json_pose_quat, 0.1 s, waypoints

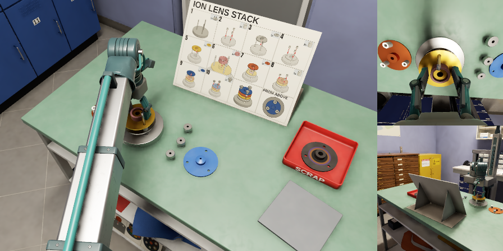R 725 388 87, 0 0 -100, 13 -99 0, 53. Camera 273 -124 845, 50 36 -78, 55 -83 -3
{"arm": {"position": [0.725, 0.388, 0.087], "rotation": [0.001, -0.998, -0.065, -0.001], "gripper": 0.053}}

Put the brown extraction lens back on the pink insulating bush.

{"arm": {"position": [0.725, 0.388, 0.116], "rotation": [-0.001, -0.998, -0.063, 0.001]}}
